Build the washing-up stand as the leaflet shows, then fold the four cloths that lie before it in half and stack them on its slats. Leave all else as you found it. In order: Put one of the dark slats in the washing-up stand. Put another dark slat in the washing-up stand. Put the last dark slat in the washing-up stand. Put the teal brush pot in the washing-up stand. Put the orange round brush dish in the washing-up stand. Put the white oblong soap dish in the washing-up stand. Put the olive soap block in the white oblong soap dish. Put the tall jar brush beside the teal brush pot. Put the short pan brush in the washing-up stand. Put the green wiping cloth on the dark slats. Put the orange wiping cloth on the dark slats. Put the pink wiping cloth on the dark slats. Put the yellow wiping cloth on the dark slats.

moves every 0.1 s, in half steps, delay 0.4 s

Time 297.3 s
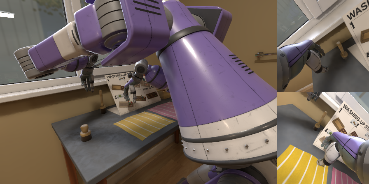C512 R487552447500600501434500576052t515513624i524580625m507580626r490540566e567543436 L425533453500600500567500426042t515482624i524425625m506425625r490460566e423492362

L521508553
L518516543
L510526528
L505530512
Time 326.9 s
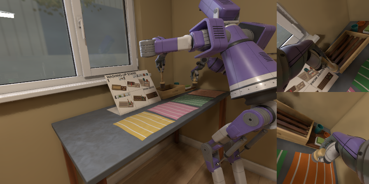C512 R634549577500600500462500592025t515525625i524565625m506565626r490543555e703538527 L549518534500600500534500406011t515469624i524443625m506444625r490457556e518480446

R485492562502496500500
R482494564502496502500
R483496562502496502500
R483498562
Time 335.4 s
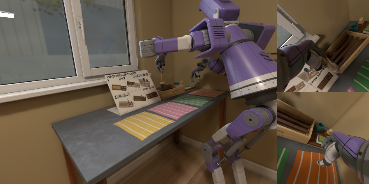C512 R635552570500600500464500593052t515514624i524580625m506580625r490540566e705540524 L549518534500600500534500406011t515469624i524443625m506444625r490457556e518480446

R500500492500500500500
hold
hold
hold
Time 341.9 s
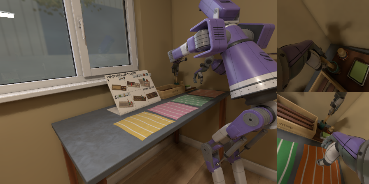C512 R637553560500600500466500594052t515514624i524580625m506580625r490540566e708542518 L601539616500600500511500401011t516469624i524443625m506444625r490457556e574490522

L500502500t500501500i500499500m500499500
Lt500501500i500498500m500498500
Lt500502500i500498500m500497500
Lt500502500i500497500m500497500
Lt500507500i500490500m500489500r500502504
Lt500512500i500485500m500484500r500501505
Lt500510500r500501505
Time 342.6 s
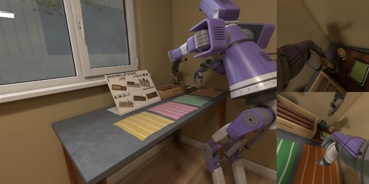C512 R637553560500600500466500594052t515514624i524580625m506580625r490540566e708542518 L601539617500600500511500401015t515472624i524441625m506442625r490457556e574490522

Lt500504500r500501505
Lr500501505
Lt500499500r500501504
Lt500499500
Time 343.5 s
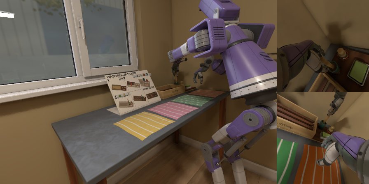C512 R637553560500600500466500594052t515514624i524580625m506580625r490540566e708542518 L601540617500600500511500401042t515482624i524425625m506425625r490460566e574490522

Rt500507500i500496500m500496500r500500499 L500462500
R503500497t500498500i500499500m500500501r500500501 L498452491
R503500497500498500500t500498500 L495448476
R501498496m500501500 L490458459498498500500
R501498496 L488474440498496500500
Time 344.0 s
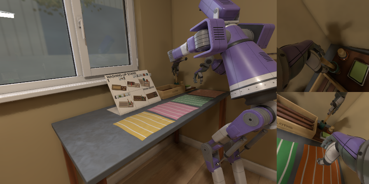C512 R637553560500600500466500594045t515518624i524578625m506578625r490540565e708542518 L601537616500600500511500401046t515484624i524423625m506423625r490460566e574489522

R501500496 L488494430498494500500e432504465
R501500496500498500500 L490512424498492500500e438510464
R501498496 L494522425498490500500e448516466
R503498497 L494524423498488500500
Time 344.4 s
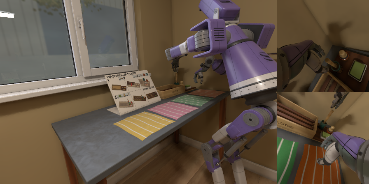C512 R637553559500600500465500594045t515517624i524577625m506577626r490540566e708542517 L600527612500600500512500401046t515484624i524423625m506423625r490460566e567486521

R501500496 L494526425498488500500
R501500496500498500500 L494524425498488500500
R501500496 L494526423498488500500
R503498497 L494524425498488500500
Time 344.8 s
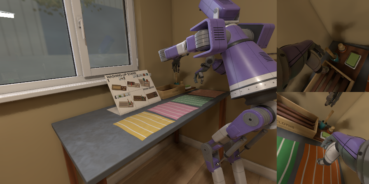C512 R637553559500600500464500593046t515517624i524577625m506577625r490540566e709542517 L597528596500600501518501402046t515484624i524423625m506423625r490460566e554488513

R501498496 L494526425498488500500e472512467
R501500496500498500500 L494526425498488502500
R501500496 L494524423498488502500
R501500496 L494524423498488500500
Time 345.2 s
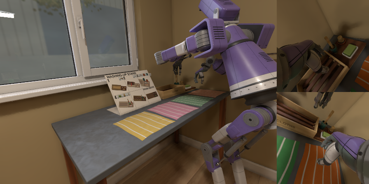C512 R638553558500600500463500593046t515517624i524577625m506577625r490540566e709543517 L596533580500600501526501404046t515484624i524423625m506423625r490460566e545493506

R501498496500498500500 L494528425498490500500
R501498496 L495532429498494500500
R501500496 L496536434e482516468
R501500496 L498542432e483516466
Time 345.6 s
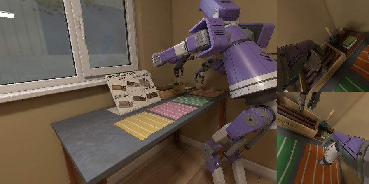C512 R638553557500600500462500593046t515517624i524577625m506577625r490540566e710542516 L594538564500600501535501406046t515484624i524423625m506423625r490460566e540496499

R501498496500498500500 L498538442
L498530453
R502500498 L497522465
L498514479
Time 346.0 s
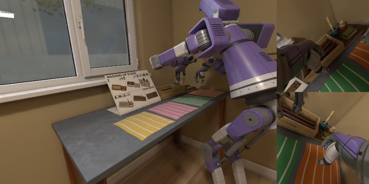C512 R638552556500600500462500592046t515517624i524577625m506577625r490540566e710542516 L593544548500600500539500408046t515484624i524423625m506423625r490460566e535501491

L500508490
hold
hold
hold
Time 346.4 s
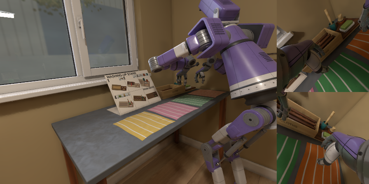C512 R638552556500600500461500592046t515517624i524577625m506577625r490540566e711542516 L593551537500600500539500408046t515484624i524423625m506423625r490460566e532504484

B497499505
B491496519
B483492536
B476487552
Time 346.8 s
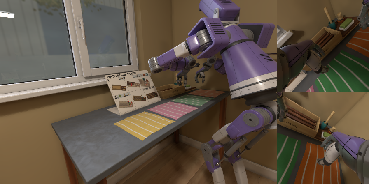C512 R639552556500600500461500592046t515517624i524577625m506577625r490540566e711542516 L593552536500600500539500408046t515484624i524423625m506423625r490460566e532505483

B472485561
B470483566
L500500500 B471484563
B475487553
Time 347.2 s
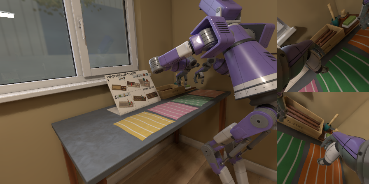C512 R634552551500600500454500589046t515517624i524577625m506577625r490540566e710542517 L590552528500600499546499411046t515484624i524423625m506423625r490460566e533505474

B483491538
B491495522
hold
R497502501
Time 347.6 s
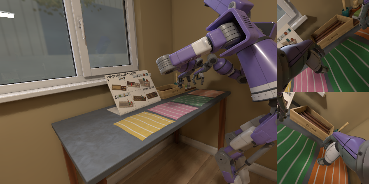C512 R627552537500600500438500579046t515517624i524577625m506577625r490540566e707542518 L588552506500600500562500421046t515484624i524423625m506423625r490460566e542505443

hold
hold
hold
hold
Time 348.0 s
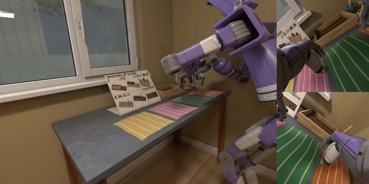C512 R625552534500600500434500575046t515517624i524577625m506577625r490540566e706542519 L588552501500600500566500425046t515484624i524423625m506423625r490460566e547505432

hold
E506503
E521508
E535512
E535512
hold
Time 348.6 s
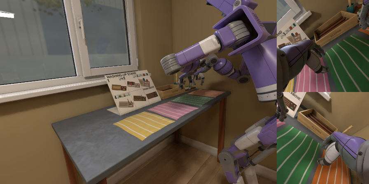C512 R625552534500600500434500575046t515517624i524577625m506577625r490540566e706542519 L587552501500600500566500425046t515484624i524423625m506423625r490460566e546505432

hold
hold
hold
hold
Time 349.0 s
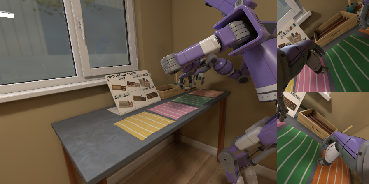C512 R625552534500600500434500575046t515517624i524577625m506577625r490540566e706542519 L587552501500600500566500425046t515484624i524423625m506423625r490460566e546505432

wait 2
R500504500 L500504500
R500512500 L500512500
R498522499 L500522500
R498532499 L501532498
R498544499498500499500 L501544498498500499500
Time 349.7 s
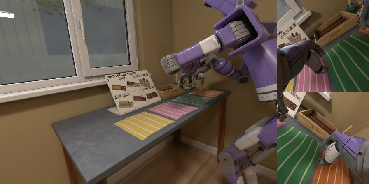C512 R625552534500600500434500575046t515517624i524577625m506577625r490540566e706542519 L587552501500600500566500425046t515484624i524423625m506423625r490460566e546505432

R498552499498498499500 L501552498498498499500
R497558497498498499500 L501556498
R497556497 L501556498e508518496
R497548497498500499500 L500548500498500499500
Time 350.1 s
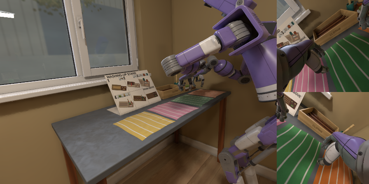C512 R625557534500600500434500575046t515517624i524577625m506577625r490540566e708543517 L588557501500600500566499425046t515484624i524423625m506423625r490460566e547507431

R497536500 L500536500
R498524499 L500524500
R501516498 L501518498
R500512500 L501514498
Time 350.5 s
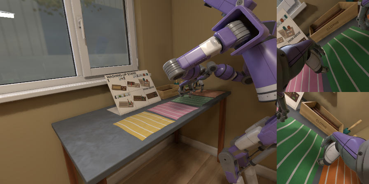C512 R624569533501600499433502575046t515517624i524577625m506577625r490540566e711544513 L588568500501600499567498426046t515484624i524423625m506423625r490460566e549512430

R500514500 L500512500
R500512500 L499512502
R500510500 L500510500
R500506500 L500506500
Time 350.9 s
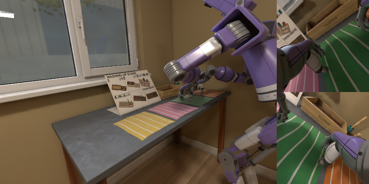C512 R624574533502600498433503574046t515517624i524577625m506577625r490540566e712545511 L588574500502600498567497425046t515484624i524423625m506423625r490460566e550514430

R500504500 L500504500
hold
R500502500 L500502500
hold
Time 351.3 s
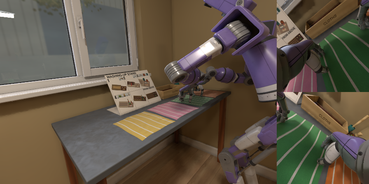C512 R624577533502600498433503575046t515517624i524577625m506577625r490540566e713545510 L588577500501600498567497425046t515484624i524423625m506423625r490460566e551515429

hold
R500502500 L500502500i499499500
R500504500 L500504500
Lm501499500
Rm501501500
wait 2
Rt500505500i500496500m500496500 Lt500495500i500505500m500504500
